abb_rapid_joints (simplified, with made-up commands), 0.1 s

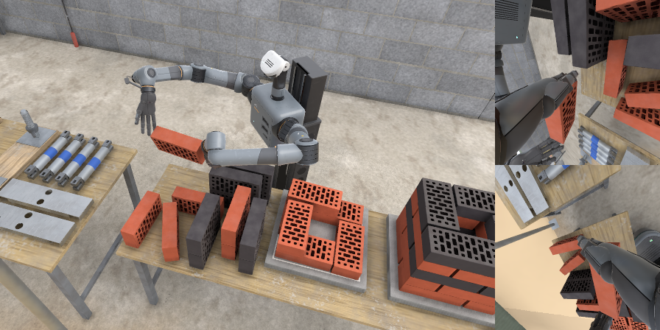R joints 84 56 -56 62 -59 76 -55, 683 -67 462, 24 96 -13, 7 -15 -99, 28, tips 58 103 74, 33 142 97, 6 153 101, -22 148 92. L joints 128 90 -123 104 -33 58 25, 550 169 381, 74 -35 -57, 67 50 55, 28, tips 58 -103 74, 33 -142 96, 6 -153 101, -22 -143 99. Torso joints 476. Base. Camera 818 1200 1455, -32 -62 -72, -91 42 5
T_ROB_R: MoveAbsJ [83.9,56.5,-55.9,61.9,-59.3,75.9,-55.1], v10, fine, tool0;
T_ROB_R: g_MoveTo 28.2;
T_ROB_R: Set_thumb [58.1,103.0,73.6];
T_ROB_R: Set_index [33.3,142.4,96.6];
T_ROB_R: Set_middle [5.6,152.9,101.2];
T_ROB_R: Set_ring [-22.3,147.7,92.4];
T_ROB_L: MoveAbsJ [128.0,90.4,-123.4,104.0,-33.2,57.9,25.2], v10, fine, tool0;
T_ROB_L: g_MoveTo 28.0;
T_ROB_L: Set_thumb [57.9,-103.1,74.2];
T_ROB_L: Set_index [33.3,-142.4,96.3];
T_ROB_L: Set_middle [5.6,-152.7,101.5];
T_ROB_L: Set_ring [-21.7,-142.7,98.8];
Set_torso [475.6];
Set_base [0.0,0.0,0.0];

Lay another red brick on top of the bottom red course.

T_ROB_R: MoveAbsJ [83.2,56.4,-54.9,64.3,-56.5,74.6,-48.8], v150, fine, tool0;
T_ROB_R: g_MoveTo 28.3;
T_ROB_R: Set_thumb [58.2,102.9,73.6];
T_ROB_R: Set_index [33.2,142.6,96.5];
T_ROB_R: Set_middle [5.6,153.0,101.1];
T_ROB_R: Set_ring [-19.3,116.5,117.5];
T_ROB_L: MoveAbsJ [129.0,90.7,-123.8,105.1,-33.4,53.1,32.2], v100, fine, tool0;
T_ROB_L: g_MoveTo 27.5;
T_ROB_L: Set_thumb [58.3,-102.9,73.6];
T_ROB_L: Set_index [32.7,-141.7,97.0];
T_ROB_L: Set_middle [5.6,-152.7,102.0];
T_ROB_L: Set_ring [-18.6,-119.9,116.5];
Set_base [0.0,0.0,0.3];
